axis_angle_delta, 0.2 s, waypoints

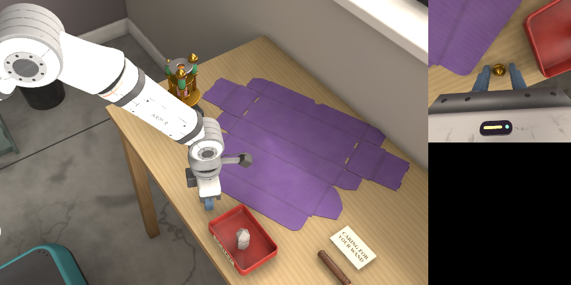R 596 -261 13, 0 -1 -100, -44 -90 0, 36. Camera 292 -730 926, 36 51 -78, 82 -58 -1

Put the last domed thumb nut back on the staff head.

position: 0.0 0.0 0.0; rotation: -0.06 -0.12 0.99 0.3
